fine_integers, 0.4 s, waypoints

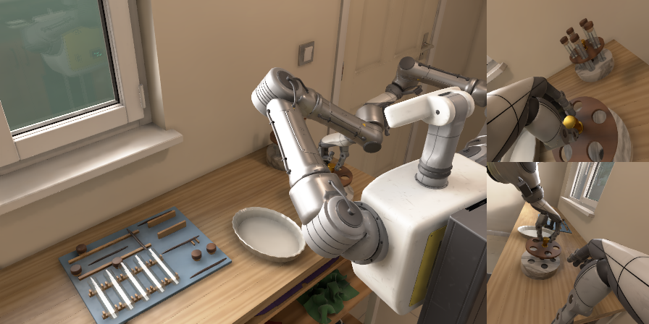R 559 -367 1025, -24 28 -93, 35 92 18, 104, tips 9 -10 133, 25 112 135, 6 113 135, -11 113 131. L 508 -138 988, 0 0 -100, -91 -41 0, 20, tips 15 -30 134, 26 -66 135, 6 -67 136, -11 -44 68. Base. Camera -424 741 1799, 73 -42 -54, -51 -86 -1
55912,-36710,102523,-4656,-27887,-3448,10370,875,-1002,13306,2487,11232,13489,649,11272,13532,-1134,11315,13132,50836,-13796,98753,-26332,17076,49,1996,1524,-3031,13397,2587,-6610,13547,632,-6683,13562,-1064,-4390,6771,0,0,0

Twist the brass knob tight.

55938,-36680,102502,-4655,-27890,-3424,10370,877,-993,13308,2491,11221,13493,655,11266,13535,-1140,11305,13136,50705,-13900,98729,-16139,27034,11,483,1528,-4352,13090,2487,-5910,13347,632,-5983,13262,-1063,-4495,6262,-9,-4,-2
